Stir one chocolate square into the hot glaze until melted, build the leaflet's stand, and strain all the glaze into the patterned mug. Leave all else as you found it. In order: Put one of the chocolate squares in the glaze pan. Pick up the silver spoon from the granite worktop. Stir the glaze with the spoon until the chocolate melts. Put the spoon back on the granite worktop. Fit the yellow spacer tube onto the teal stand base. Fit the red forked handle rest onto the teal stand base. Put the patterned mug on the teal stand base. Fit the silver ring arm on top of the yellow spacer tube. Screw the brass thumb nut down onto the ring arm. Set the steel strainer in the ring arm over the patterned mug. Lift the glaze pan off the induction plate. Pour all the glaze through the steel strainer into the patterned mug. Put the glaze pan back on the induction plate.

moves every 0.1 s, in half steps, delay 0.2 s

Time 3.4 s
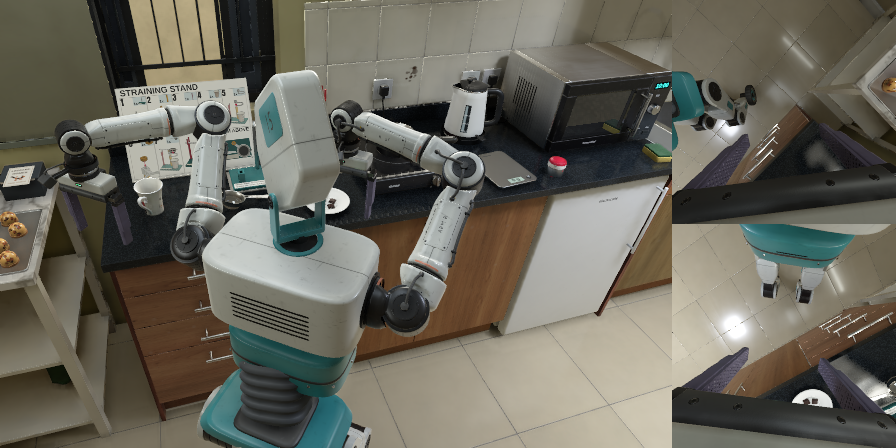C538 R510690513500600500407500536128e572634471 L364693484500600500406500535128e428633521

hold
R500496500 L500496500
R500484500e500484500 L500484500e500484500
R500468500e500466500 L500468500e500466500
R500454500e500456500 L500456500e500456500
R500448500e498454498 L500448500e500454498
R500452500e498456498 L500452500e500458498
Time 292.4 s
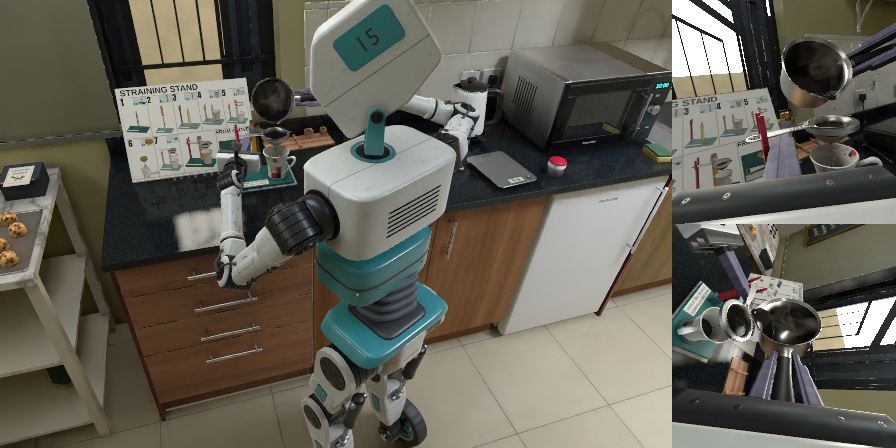C538 R472664630415530543490410543026e602664599 L433691613504503600600500496000e445714476

L498500500508500501500
L497506496484500500500
R502496500501498504500 L500498498494500499500
L502494502518500499500
L500500500508500501500
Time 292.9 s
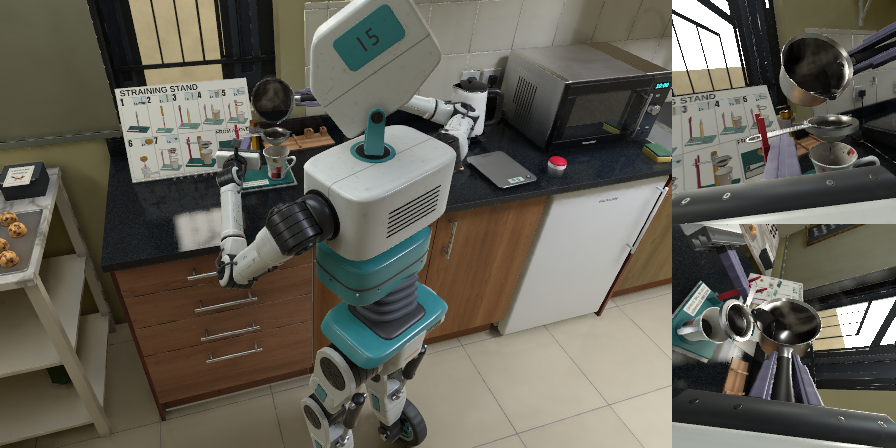C538 R472664629415530543490410543026e602664599 L433691613505503600600500495000e445714476

L497504496482498501500
L500500498492498499500
L500494502518500499500
L498500500508500501500
L497504496482500501500
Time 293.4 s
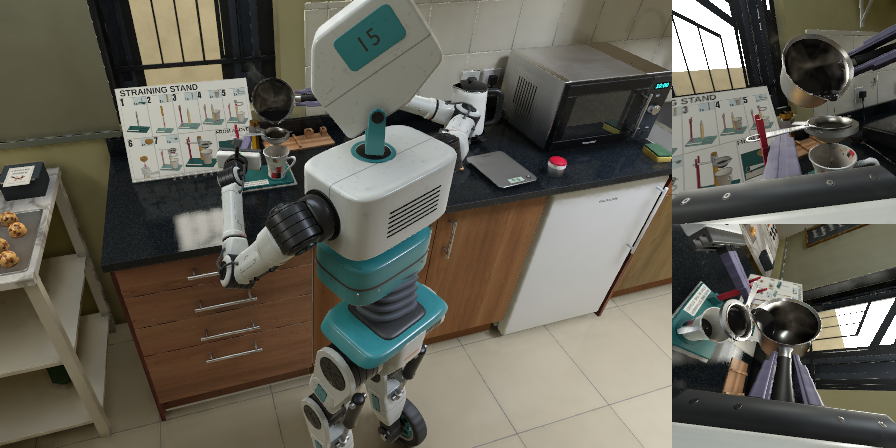C538 R472664630414529543490410543026e602664599 L434691613504500600600500496000e445714476

L502500498492500499500
L500494502518500499500
L498500500508500501500
L497502496482498501500
L502500498492500499500
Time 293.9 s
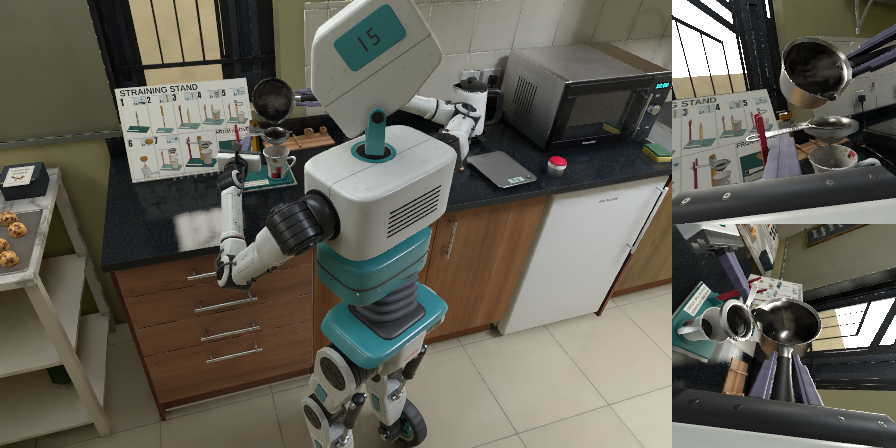C538 R472664630414529543490410543026e602664599 L433691613505497600600500495000e444714475

L500496500518500499500
L498500498508500501500
L497504496482500501500
L502498500492500499500
L502494502518498499500
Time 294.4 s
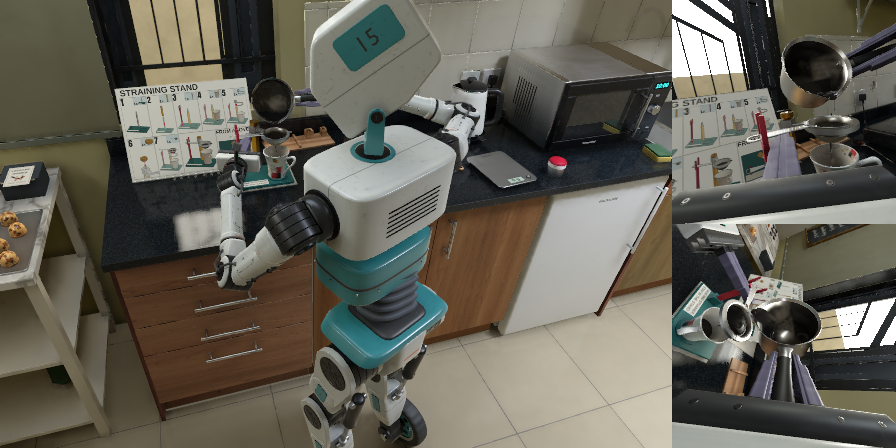C538 R472664630414530543490410543026e602664599 L433691613505500600600501495000e444714475

L498500500516498500500
L496502499496500501500
L500500498490500499500
hold
hold
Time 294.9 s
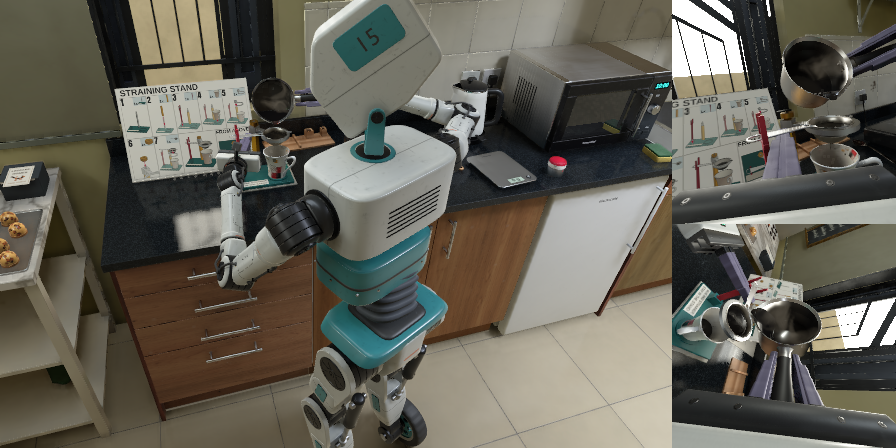C538 R472664630414529543490410543026e602664599 L433691613504499600600500496000e444714475

hold
hold
hold
hold
L500498500508500501500
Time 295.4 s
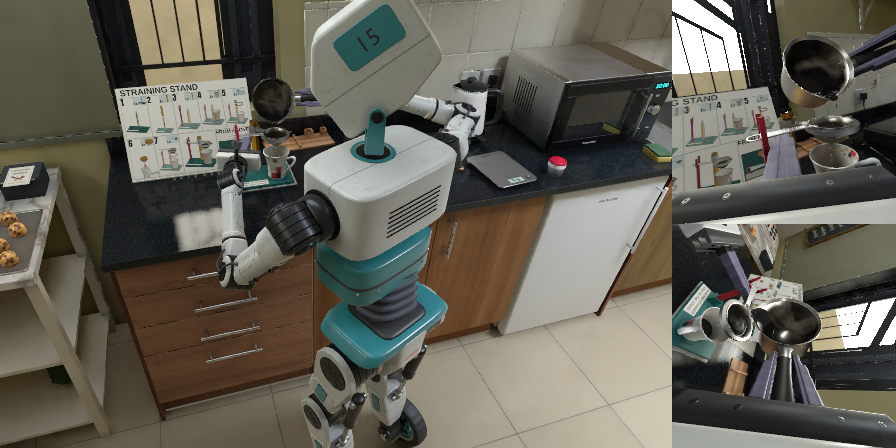C538 R472664630414529543490410543026e602664599 L433691613504500600600500496000e445715476

L502496500512500500500
L502500500494502501500
L502502498478500501500
L500496498496500501500
L500496500518500499500
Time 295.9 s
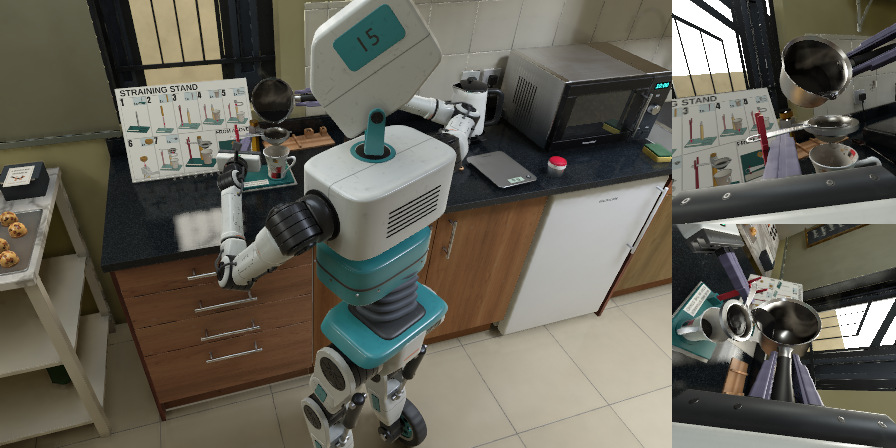C538 R472664630414529543490410543026e602664599 L433691613504503600600500496000e445714477

L498502498504500499500
L498504498482500501500
L500496500498500500500
L500494502518500499500
L498502498504498499500
